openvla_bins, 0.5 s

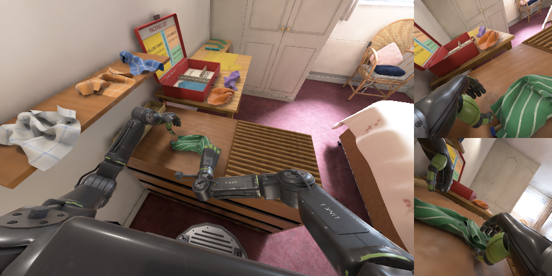R -3 84 698, 0 2 100, 24 -97 2, 43, tips 16 20 124, 21 77 126, 4 79 125, -13 79 122, -27 80 109. L -168 -50 749, 21 61 77, -31 78 -54, 46, tips 15 -17 125, 21 -77 126, 4 -77 126, -12 -78 122, -27 -80 109. Base. Head 12 50. Camera 1314, 0 -64 -77

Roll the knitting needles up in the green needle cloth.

127 122 133 130 129 128 100 127 126 128 129 126 128 128 125 128 128 126 128 128 127 128 128 128 128 128 128 128 121 128 128 128 128 128 128 128 128 128 128 128 128 128 128 128 128 128 128 128 128
